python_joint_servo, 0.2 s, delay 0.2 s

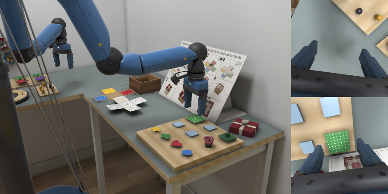R joints 32 15 82 1 -97 -16, 465 -450 75, 0 1 -100, 26 97 1, 74. L joints 29 -4 115 0 -111 -15, 361 373 128, 0 0 -100, -25 97 0, 94. Torso joints 752. Base. Camera -368 -1041 533, 64 67 -37, 71 -70 -3
right.servo_j([0.552, 0.266, 1.432, 0.010, -1.700, -0.286])
right.gripper.move(0.074)
left.servo_j([0.513, -0.066, 2.006, 0.001, -1.942, -0.257])
left.gripper.move(0.094)
torso.move(0.752)
base.move(0.000, 0.000, 0.000)

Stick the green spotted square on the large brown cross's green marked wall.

right.servo_j([0.557, 0.271, 1.412, 0.005, -1.681, -0.291])
